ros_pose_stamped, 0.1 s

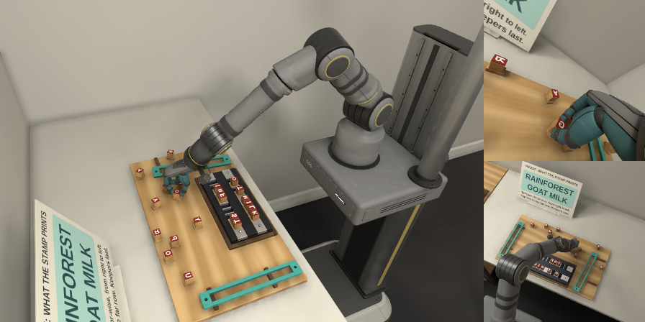R 572 -77 43, 0 0 -100, 83 -56 0, 5, tips 13 26 104, 13 52 105, 5 37 56. Base. Camera 732 646 754, -34 -70 -63, -92 40 5
pose: {position: {x: 0.5725, y: -0.0765, z: 0.0426}, orientation: {x: 0.883, y: 0.469, z: -0.001, w: 0.001}}
gripper: {position: 0.0052}
thumb: {thumb_x: 0.0127, thumb_y: 0.0263, thumb_z: 0.1039}
index: {index_x: 0.0129, index_y: 0.0516, index_z: 0.1054}
middle: {middle_x: 0.0053, middle_y: 0.0367, middle_z: 0.0557}
base: {forward: 0.0000, left: 0.0000, turn_left: 0.000}

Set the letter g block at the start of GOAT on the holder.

pose: {position: {x: 0.5709, y: -0.0775, z: 0.0688}, orientation: {x: 0.882, y: 0.471, z: 0.000, w: 0.002}}
gripper: {position: 0.0000}
thumb: {thumb_x: 0.0137, thumb_y: 0.0394, thumb_z: 0.0999}
index: {index_x: 0.0150, index_y: 0.0384, index_z: 0.1011}
middle: {middle_x: 0.0053, middle_y: 0.0366, middle_z: 0.0546}
base: {forward: 0.0000, left: 0.0001, turn_left: 0.000}
